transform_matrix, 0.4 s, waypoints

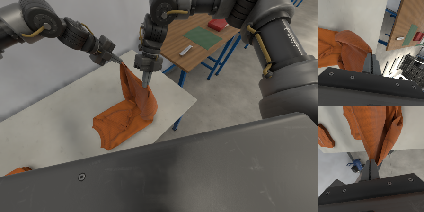R 435 -20 335, -39 30 -87, 41 -79 -46, 2. L 616 87 334, 26 -51 -82, 37 -73 57, 2. Base. Head -12 62. Camera 113 -13 728, 46 -10 -88, -21 -98 0
right matrix: 0.826 0.408 -0.388 0.435 0.533 -0.790 0.304 -0.020 -0.183 -0.458 -0.870 0.335; gripper: 0.002
left matrix: 0.889 0.375 0.263 0.616 0.458 -0.731 -0.506 0.087 0.003 0.570 -0.821 0.334; gripper: 0.002
base: 0.000 0.000 0.000
head: -0.209 1.082

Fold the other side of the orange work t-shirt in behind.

right matrix: 0.833 0.415 -0.365 0.439 0.526 -0.800 0.289 -0.032 -0.172 -0.433 -0.885 0.330
left matrix: 0.889 0.374 0.264 0.621 0.458 -0.730 -0.507 0.075 0.004 0.572 -0.821 0.329; gripper: 0.001
